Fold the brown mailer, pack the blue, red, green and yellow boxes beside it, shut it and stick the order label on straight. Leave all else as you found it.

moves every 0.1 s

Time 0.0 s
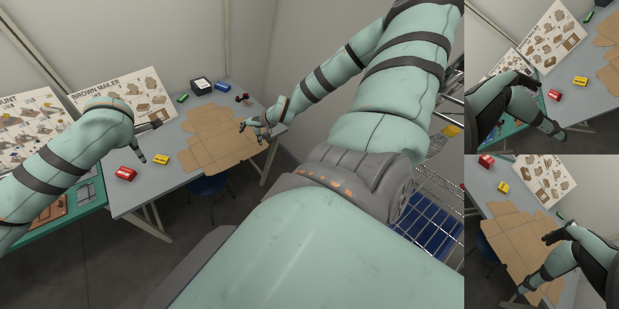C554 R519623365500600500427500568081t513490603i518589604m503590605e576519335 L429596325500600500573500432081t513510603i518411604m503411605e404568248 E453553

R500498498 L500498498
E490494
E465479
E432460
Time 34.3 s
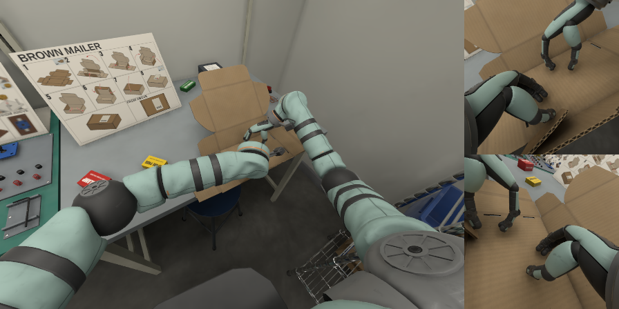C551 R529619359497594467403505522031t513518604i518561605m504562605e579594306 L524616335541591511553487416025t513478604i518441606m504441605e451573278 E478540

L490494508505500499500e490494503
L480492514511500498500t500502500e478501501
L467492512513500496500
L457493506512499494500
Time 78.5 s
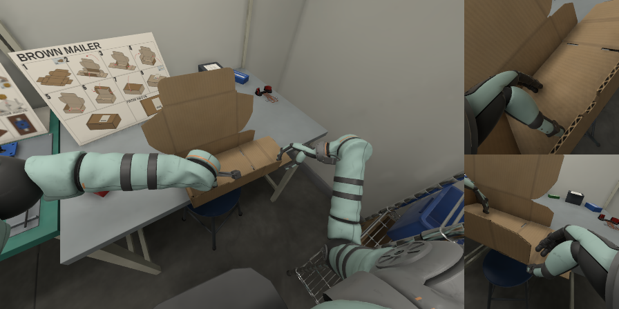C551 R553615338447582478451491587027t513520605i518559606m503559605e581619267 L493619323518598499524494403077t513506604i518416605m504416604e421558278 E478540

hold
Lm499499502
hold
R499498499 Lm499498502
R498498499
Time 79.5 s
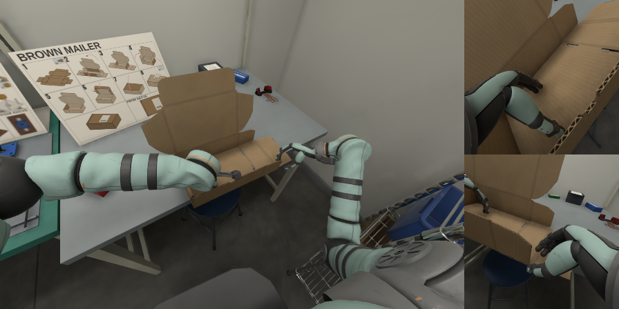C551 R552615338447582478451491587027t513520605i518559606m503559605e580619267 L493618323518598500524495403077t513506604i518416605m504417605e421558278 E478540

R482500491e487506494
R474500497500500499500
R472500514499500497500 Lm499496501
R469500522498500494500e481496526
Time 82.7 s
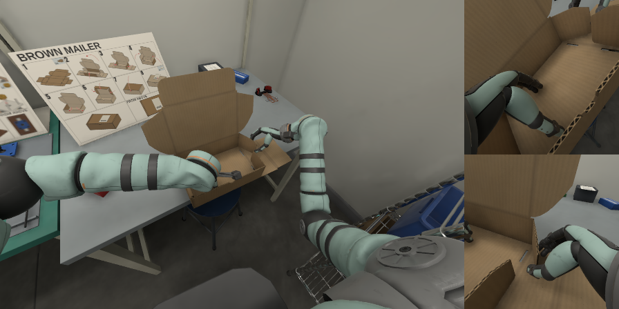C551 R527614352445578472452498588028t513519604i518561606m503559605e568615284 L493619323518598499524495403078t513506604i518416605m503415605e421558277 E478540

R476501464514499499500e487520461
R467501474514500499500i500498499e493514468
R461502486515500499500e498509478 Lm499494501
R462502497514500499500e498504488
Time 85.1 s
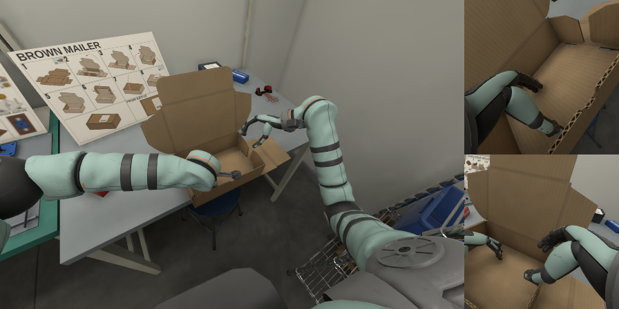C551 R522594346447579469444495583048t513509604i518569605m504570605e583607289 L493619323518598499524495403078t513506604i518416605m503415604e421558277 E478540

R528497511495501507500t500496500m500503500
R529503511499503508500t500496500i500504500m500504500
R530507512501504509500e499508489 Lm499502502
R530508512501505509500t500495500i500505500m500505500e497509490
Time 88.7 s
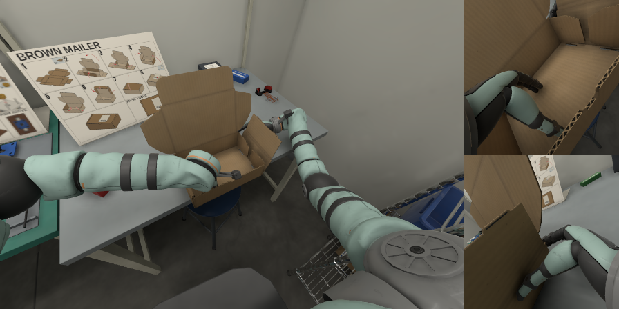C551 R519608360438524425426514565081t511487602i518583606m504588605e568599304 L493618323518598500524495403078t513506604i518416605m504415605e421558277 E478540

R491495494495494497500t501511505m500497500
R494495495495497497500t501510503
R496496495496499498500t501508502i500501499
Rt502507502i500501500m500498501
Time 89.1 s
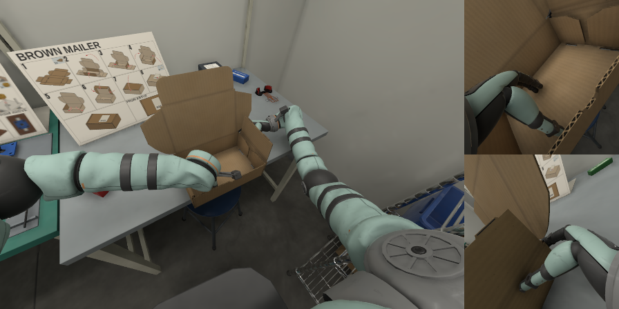C551 R517607358443521421423521561075t511495605i518580607m504585605e568597306 L493618323518598500524495403078t513506604i518416605m504415605e421558277 E478540

Rm500498500
hold
hold
R499498499499501499500
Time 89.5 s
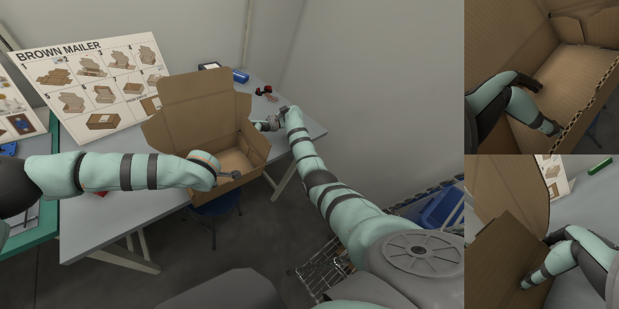C551 R517607358443521421424521561072t511498605i518581607m504583605e568597306 L493618323518598500524495403078t513506604i518416605m504415605e421558277 E478540

R499495500493502498500t502495499i500505498m500502500
R499492500487503496500t502493498i500506498m500503500 Lm499505501
R500491500484503495500t502492498m500503500
R500491499483503495500t502493498i500506498m500503500
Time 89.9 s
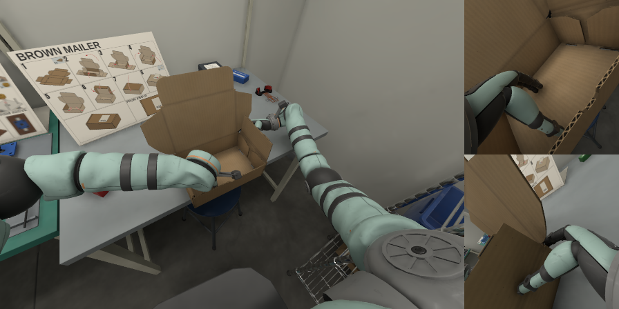C551 R517604358440509420428538558081t512490603i518583606m504586605e569595307 L493618323518598500524495403077t513506604i518416605m503416605e421558277 E478540

R499490499484504495500
R498491498486506494500t502500500i500503499m500499500
R495494496491510493500t502502501
R492496494497512493500t501503501i500500499m500498500e507516484
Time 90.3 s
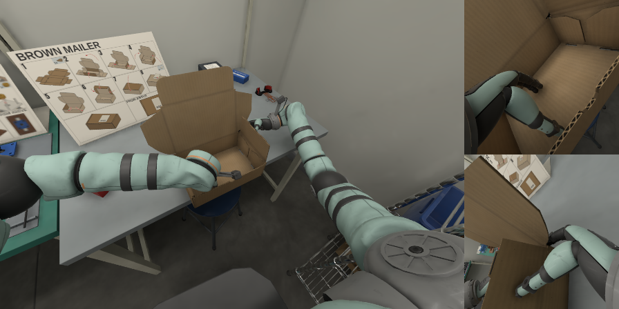C551 R515601358432501427439554558081t513488603i517584606m504586605e574596305 L493618323518598500524495403078t513506604i518416605m503416605e421558277 E478540

R491498494501511494500t500507502m500499500e502515485
R491500495502508496500t500511503i500501500m500498500 Lm500505501
R491501495502505498500t501513503i500501500
R491503495503504498500t502510502
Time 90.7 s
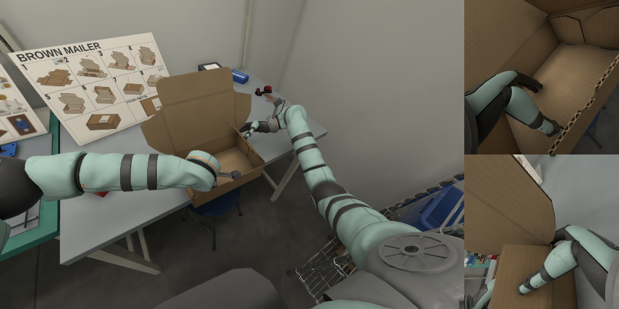C551 R511602356424507435449555566078t512493604i517583606m504584605e574602299 L493619323518598500524495403078t513506604i518416605m503415605e421558277 E478540

R491505497503503499500t501510502m500499500
R491506497503501500500t501507501
R489507496504502500500t500508501i500499500m500499500
R488508494504505499500t500507501
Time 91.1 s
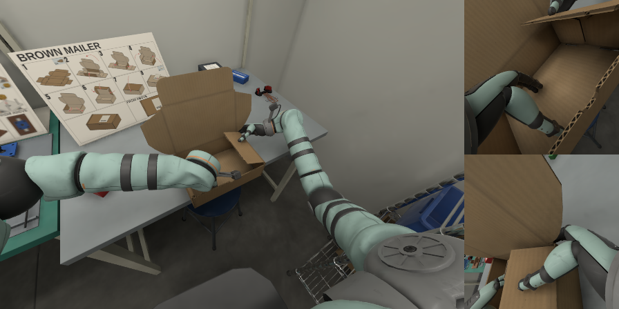C551 R508605355422511438452552570074t513496605i517582606m504584605e573605296 L493619323518598500524495403078t513506604i518416605m504415605e421558277 E478540

R487508491504507497500t500507501
R487507490505507497500t499507501i500499500m500498500
R492507491509504501500i500498500 Lm499505502
R497506494512501504500t499505500m500498500 L500501497
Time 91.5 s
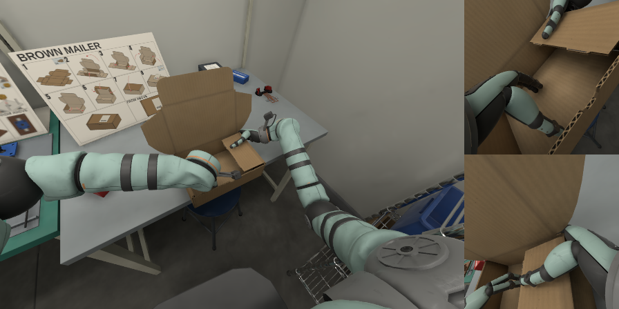C551 R504609352417517446458545579066t514502606i517580606m504582605e571611289 L493619323518598500524495403078t513506604i518416605m504415605e421558277 E478540

R499503497508500503500i500499500 L500489498
Rt498503500i500499500m500498500 L500475498e498481502
Rt498503500i500498500m500498500 L499459498501502501500m500500499
Rt498504500m500498500 L501451498503505503500t500499500m501497499
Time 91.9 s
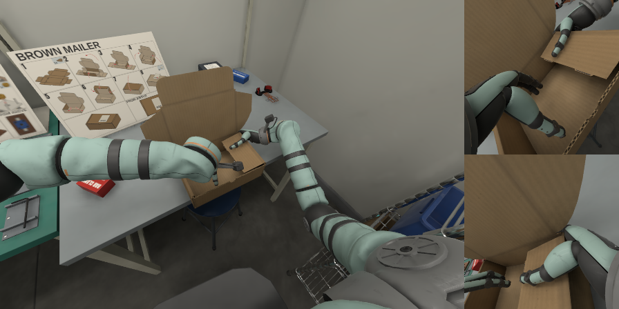C551 R504609352417519447457541581062t515504605i517578606m504580605e570613287 L493606323517599500522496402076t513506604i518416605m503419606e420550277 E478540

Rm500498500 L505459500504509505500m501496499
Ri500499500m500498500 L509472501504513505500i500501500m500498499
Rt498503500i500498500 L513484502503516505500
Rm500498500 L514493503502517506500t500499500
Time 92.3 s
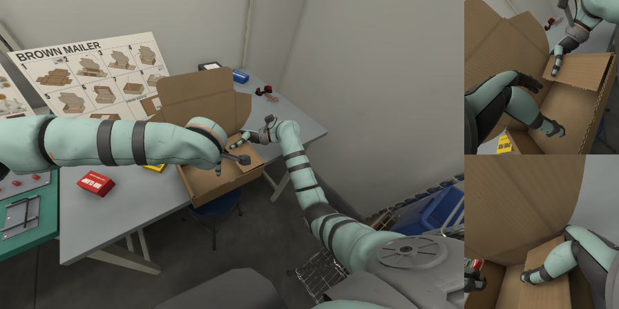C551 R504609352417519447457541581059t515506605i517576606m504578605e570613287 L498595324509600502501502400075t513505604i518417605m503417605e422542278 E478540

Rt498504500 L515497504502516506500
Ri500499500 L515498503502516505500i500501500m500501500
Rm500499500 L515499502502517504500
Ri500499499m500499500 L514500503503517504500t500499500
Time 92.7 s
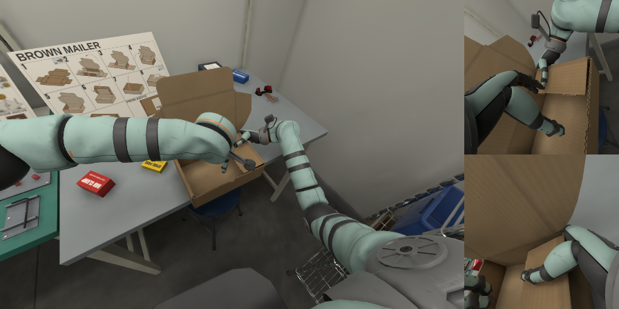C551 R504609352417519447457541581057t516507605i517575606m504577605e570613287 L503595326502600503478503402074t513504604i518418605m503417605e426544279 E478540

Rt497503499 L514500503503517505500
Ri500499500m500498500 L514499503502517505500t500499500i500501500m500501500
Rt498505499i500498500m500497500 L514499503502517505500
Ri500496500m500496500 L514499502502516505500t500499500m500502500
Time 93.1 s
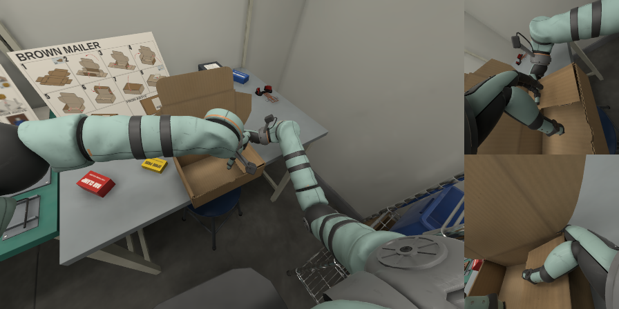C551 R504609352417519447457541581052t515510604i517573606m504574605e570613287 L511596328494600507451503413071t513503604i518419605m503418605e430545280 E478540

Rt498503500i500497500 L515499502502516505500
Rm500497500 L514499503502517505500t500499500i500501500
L514499502502517505500
Rt497501500 L515499502503517504500t500498500m500501500
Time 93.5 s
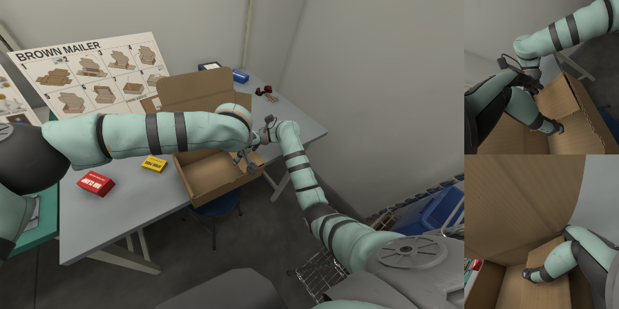C551 R504609352417519447458541581049t515510605i517571606m504572605e570613287 L517596330489599512430501429069t513502604i518420605m503419605e436546281 E478540

L515499503503517504500t500499500
Rt497500500i501501500 L513500502502516505500
Rm500499500 L508499500501509503500
hold
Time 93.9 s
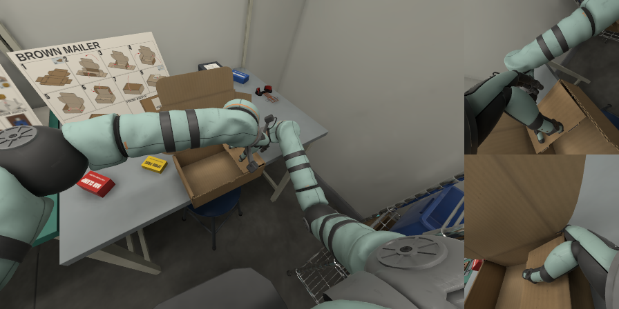C551 R504609352417519447458541581050t515510605i518571606m504573605e570613287 L522596331486598517418498443068t513501604i518420605m503420605e441547282 E478540

R499501497500500501500
hold
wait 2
Rt498500500 L499499499
L498499499
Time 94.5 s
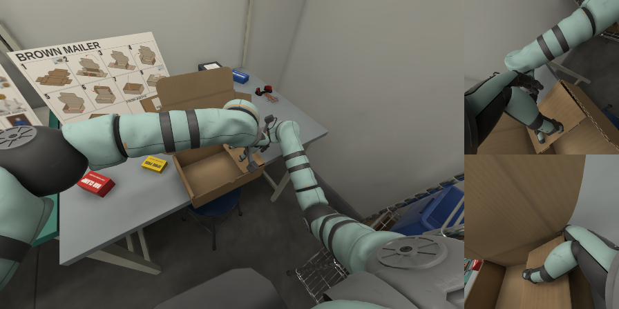C551 R504609352417519447458540581050t515510605i518572606m504573605e570613287 L522596331486598517418498442068t513501604i518420605m503420605e441547282 E478540

L498498498
hold
hold
hold
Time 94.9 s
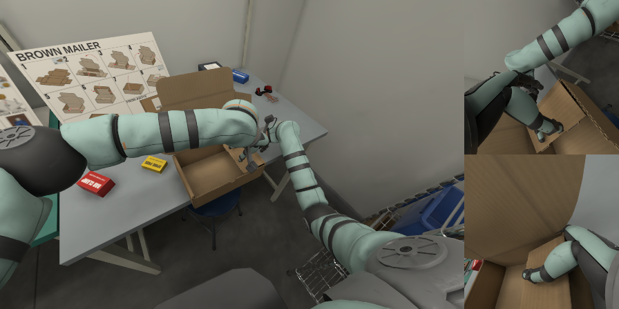C551 R504609352417519447458540581050t515509605i518572606m504573605e570613287 L521596331486598517418498442068t513501604i518420605m503420605e441547282 E478540

L504503500501505502500t500497500i500502500m500501500
L509509501501510503500t500489501i500507501m500504501
R500500498 L508512501500508502500t500496500i500505500m500505500
L504512500500503501500t500491500i500506500
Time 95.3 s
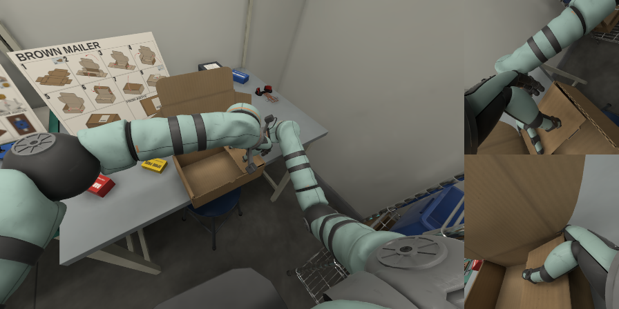C551 R504609352417519447458540581050t515509605i518572606m504573605e570613287 L524601332485597518413496451056t513494605i518426606m503424605e444550282 E478540

L502513499501501499500t500501500i500500499
L501514499502501497500t500498500i500504500m500505500
L500514499503501496500
L500513499503501496500t500494499i500505500m500502500
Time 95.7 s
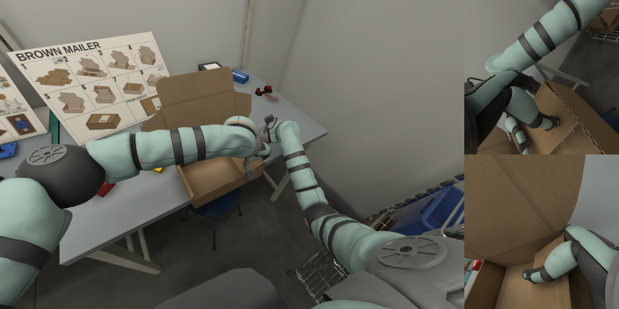C551 R504609352417519447458540581050t514509605i518572606m504573605e570613287 L525607332489597522412501452049t513491605i518430605m503429605e444555281 E478540

L500510499502501497500t501481497i500512499m500505499
L501508500501500497500t502468492i500521496m500510498
L501506500501500498500t503469491i500521495m500511498
L501506500t503475492i499523494m500510498
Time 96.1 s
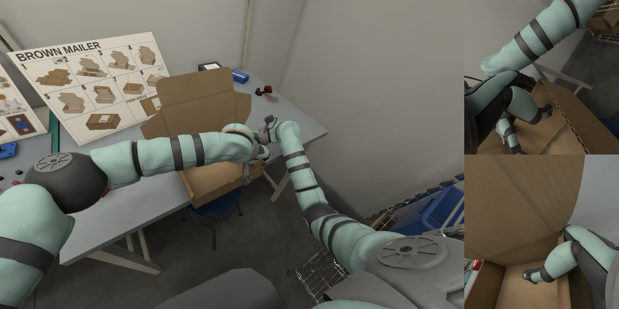C551 R504609352417519447457540581050t514509605i518572606m504573605e570613287 L526610333493597524412505453018t513468600i518438604m503437603e443559281 E478540

L500506499t502483494i499526493m501513498
L500506499500501499500t501489496i500523493
L500507500t501493498i501516496m500507499
L500508500t502490497i500513497m500504500
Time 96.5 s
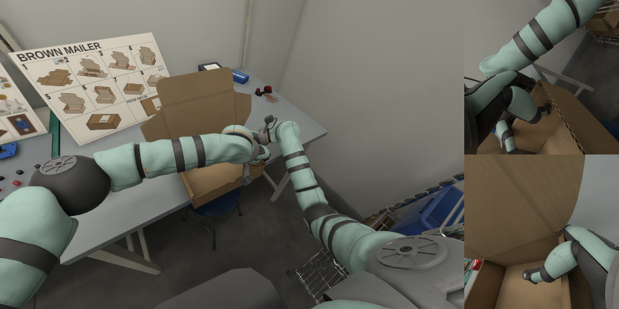C551 R504609352417519447457540581050t514509605i518572606m504573605e570613288 L527611334494597524412507454014t513469601i518442604m503442604e444560281 E478540

L500509500500501501500t502489496m500503499
L501509501500501502500t502485494i500516496m500505499
L502510502499501502500t503480491i500519494m500507498
L502510502t504479490i500520493
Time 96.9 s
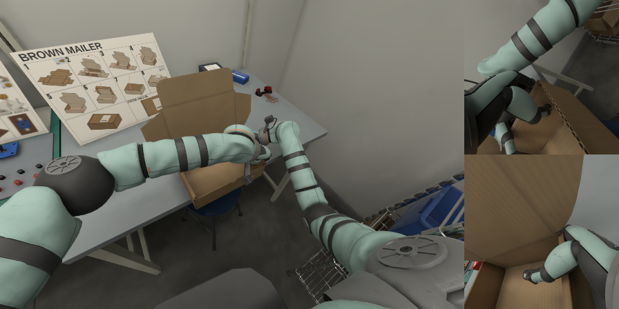C551 R504609352417519447457540581050t514510605i518572606m504572605e570613288 L528612335494597524411505455013t513469601i517443604m503443604e446560282 E478540

R499498502495500499500t499499500i500501500m499500500e497498504 L502511502
R499496504491501497500t499497500i500502500m500501500 L502511503
R499494505490501496500t499493500i500505500m500504500 L502511503
R499494505490500496500m500504500 L502511503
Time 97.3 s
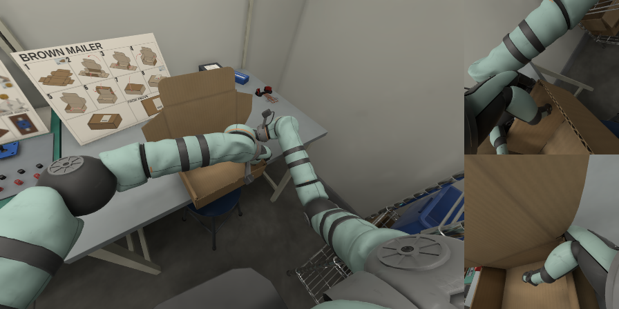C551 R503607354418516445460552576057t513505605i518575606m504575605e571611292 L529612335493597524411505455013t513469601i517444604m503444603e446561282 E478540

R500497504494500498500m500503500 L502511504
hold
R501499501t500499500
L502512504
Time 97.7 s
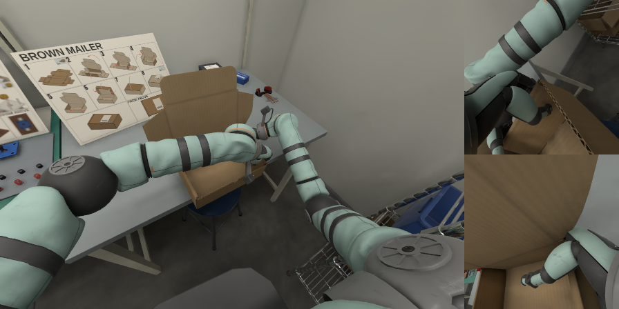C551 R503607354418516445461555574062t513502605i518577606m504576605e572609294 L529612335493597524411505455013t514470601i517444604m503444603e447560282 E478540

hold
hold
hold
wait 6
R502501503
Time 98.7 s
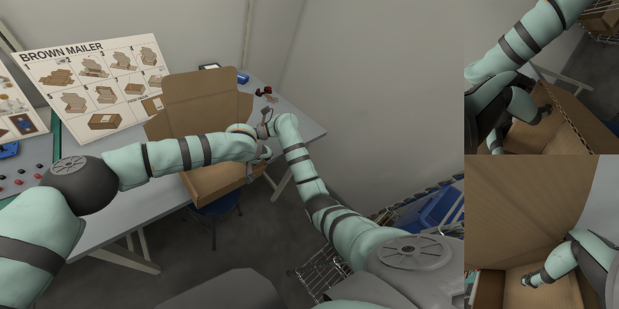C551 R503607354418516445461555574062t512502605i518577606m504576605e572609294 L529612336493597524411505455013t514470601i518444604m503444603e448560282 E478540

R503502503
hold
hold
hold
R501500502 L501510503
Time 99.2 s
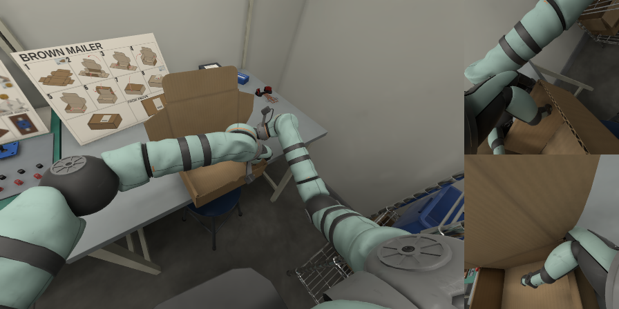C551 R503607354418516445461555574062t512502605i518577606m504576605e572609294 L529612336493597524411505455013t514470601i518444604m503444603e448560282 E478540

L501509503
hold
hold
hold
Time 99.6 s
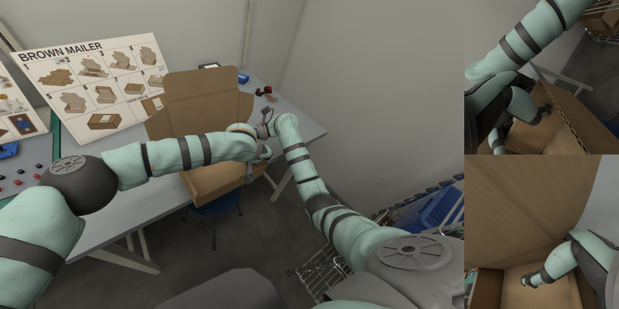C551 R503607354418515445461555574062t512502605i518577606m504576605e572609294 L529611335493597524411505455013t514470601i518444604m503444603e447560282 E478540

hold
hold
L500508503
L500507503
L501506503
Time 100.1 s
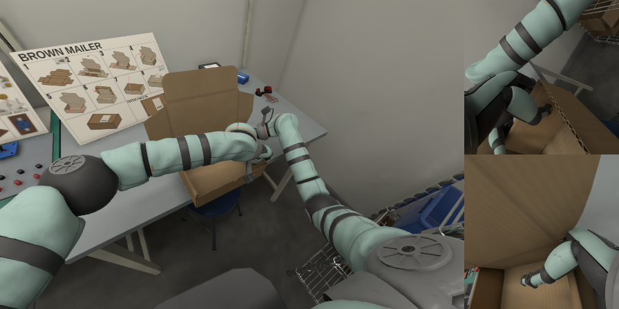C551 R503607354418515445461555574062t512502605i518577606m504576605e571609294 L529611335493597524411505455013t514470601i518444604m503444604e447560282 E478540

hold
hold
L500507502
hold
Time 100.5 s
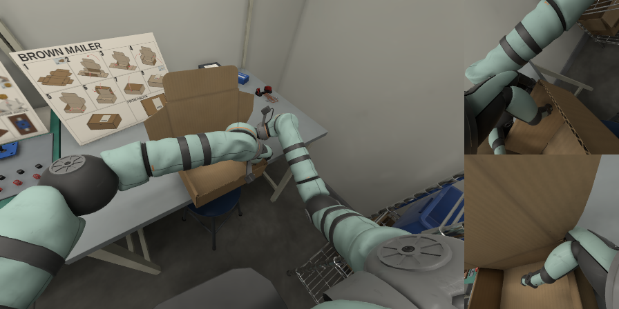C551 R503607354418515445461555574062t512502605i518577606m504576605e571609293 L529611335493597524411505455013t514470601i518445604m503444604e447560282 E478540

hold
L500501500e500497501
L500496499
L501496499
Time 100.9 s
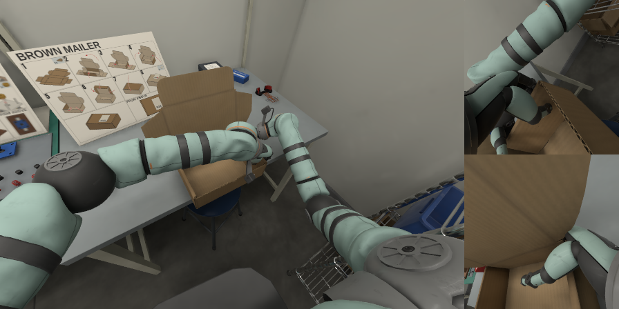C551 R503607354418515445461555574062t512502605i518577606m504576605e571609292 L529610334493597523411504455012t514469601i518444604m503444604e446558280 E478540

Lt503475488i499523491m501510496
Lt502480492i499519493m501508497
Lt501484494i499517495m500507498
hold
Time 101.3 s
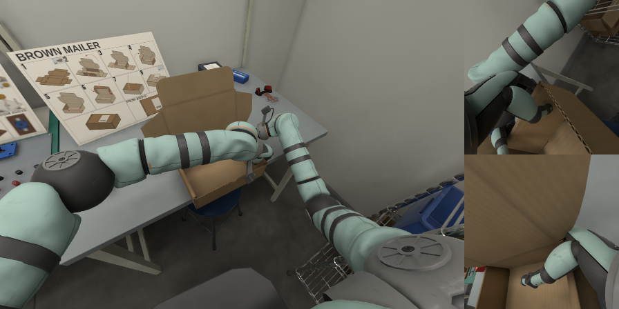C551 R503607353418515445461555574062t512502605i518577606m504576605e571609292 L529610334493597524411504455012t514469602i517444605m504444604e446558281 E478540

Lt502483493
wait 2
Lt501486495i500512496m500504498
Lt500495499i500504499m500502500
Lt500501500i500499500m500499500
Lt500501500i500499500m500499500
Lt500502500i500499500m500498500
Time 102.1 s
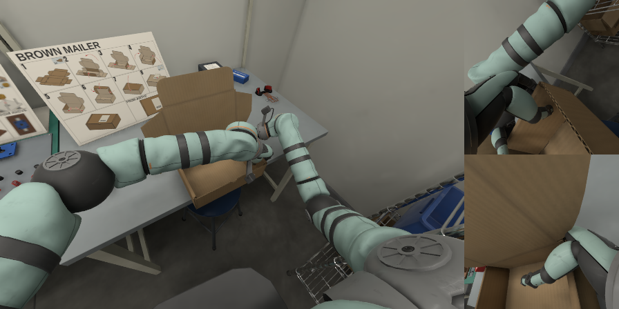C551 R503607353418515445461555574062t512502605i518577606m504576605e571609292 L529610334493597524411504455016t513471603i517443605m503443605e446558281 E478540

hold
hold
Lm500501499
L499499498501500499500t500501499i500498499m500499499
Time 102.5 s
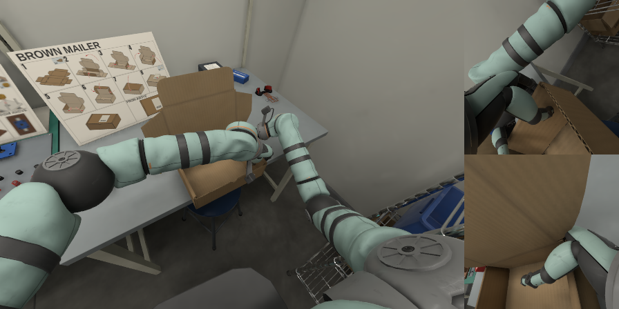C551 R503607353418515445461555574062t512502605i518577606m504576605e571609292 L529610334493597524411504455019t513474603i517442605m503442605e446558281 E478540

L497501498503499495500m500500499
L494502497506499490500t501500499
L494504497506499490500
L496505498505500492500t500502502i501501500m501500501
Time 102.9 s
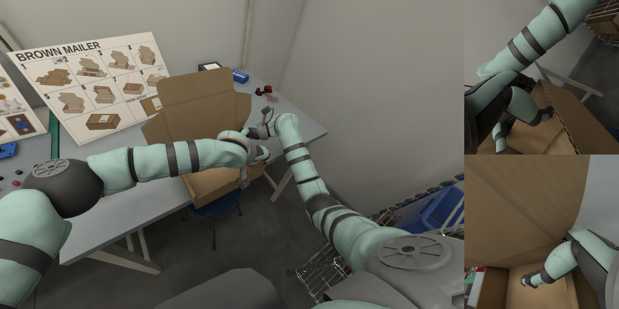C551 R503607353418515445461555574062t512502605i518577606m504576605e571609292 L528611334503595530413517454022t513474602i517439605m503440604e439563280 E478540

L499505499503500495500t501491499i500510498m501505499
L500503500501500498500t502478492i500518495m501510497
L501502500t503471487i500522493m500513496
hold
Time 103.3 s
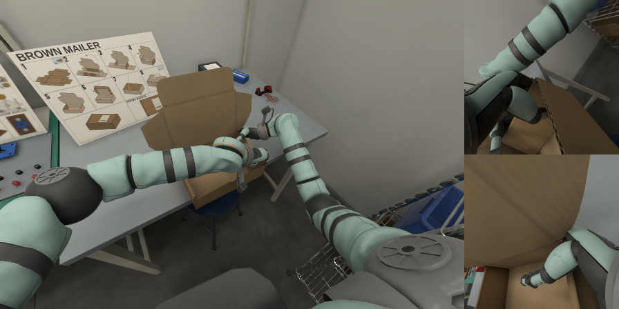C551 R503607354418515445461555574062t512502605i518577606m504576605e571609292 L528612334507594533413522455016t513471602i518443604m504442604e438566279 E478540

L500501500t504474487i499521493m500512496
L501502501
Lt504474487
L501502501
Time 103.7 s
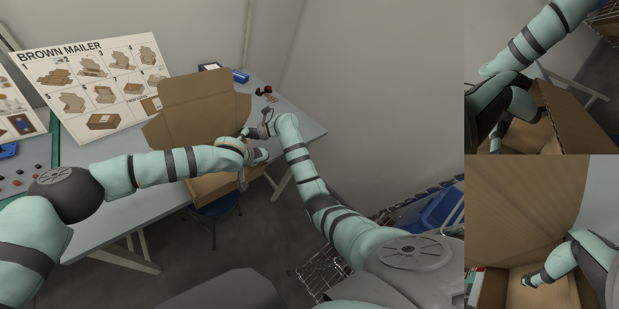C551 R503607354418515445461555574062t512502605i518577606m504576605e571609293 L529612335507594533413522455015t513471602i516443604m503443604e439566279 E478540

hold
L501503502
hold
hold
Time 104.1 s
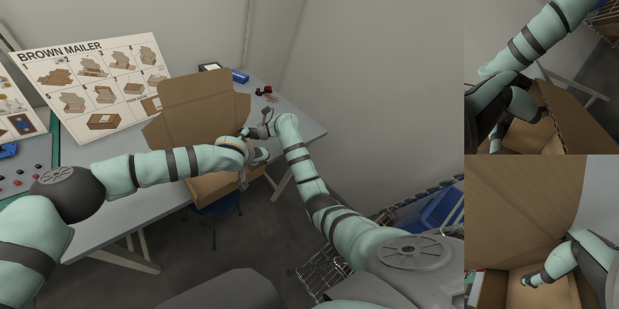C551 R503607354418515445461555574062t512502605i518577606m504576605e571609293 L529612335507594533413522455015t513471602i516444604m503443604e440566280 E478540

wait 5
Lt502485494i501511497m500506498
Lt500499500i500501500m500501500
Lt500501500i500499500m500499500
Lt500501500i499498500m500498500
Lt500501500i500498500m500498500
Lt500502500i500498500m500497500
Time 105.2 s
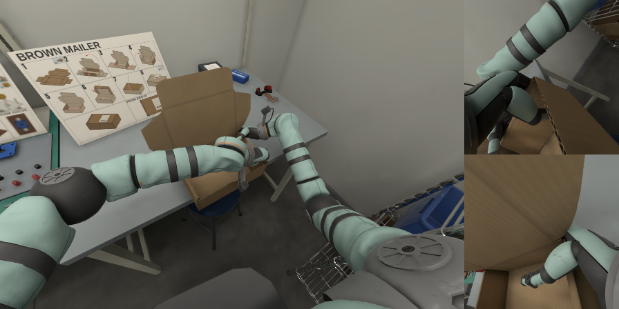C551 R503607354418515445461555574062t512502605i518577606m504576605e571609292 L529613335507594533413522455021t513474603i516441605m503441604e440566279 E478540

Lt500508501i500495500m500495500
Lt500510501i501495500m500497500
Lt500510502
Lt500507501i501500500
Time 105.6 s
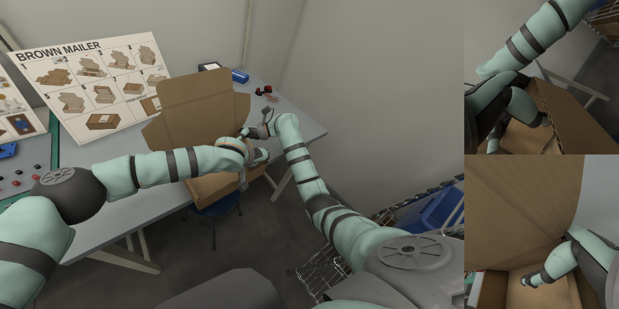C551 R503607353418515445461555574062t512502605i518577606m504576605e571609292 L529613335507594533413522455036t512485604i517436605m503437605e440566279 E478540

Lt501505501i501502501m501500501
Lt501502501
Li500501500
Lt500497500i500502500m500501500
L498499497t500491499i500505499m500502499
